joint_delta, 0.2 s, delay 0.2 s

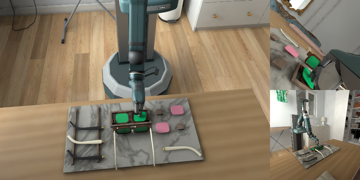R joints 9 49 107 -38 0, 706 -88 33, 42 -7 -91, 89 -14 42, 0, tips 21 44 80, 17 47 124, 6 43 75. Torso joints 534. Base. Camera 1157 -161 846, -58 7 -81, 13 99 0

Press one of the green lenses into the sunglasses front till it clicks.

R475477519505502500t500500500i500500500m500500500 B500500500
